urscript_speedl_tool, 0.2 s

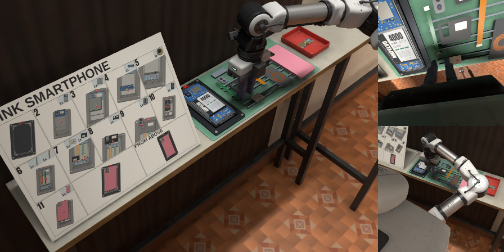R 162 738 812, 2 100 -3, 76 1 65, 19. Base. Camera 783, 0 74 68, 100 -1 0

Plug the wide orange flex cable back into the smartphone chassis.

speedl(in_tool([0.021, 0.214, 0.010, -0.01, -0.19, -0.01]), a=5)
rq_move(211)
set_base([0.000, 0.000, 0.00])
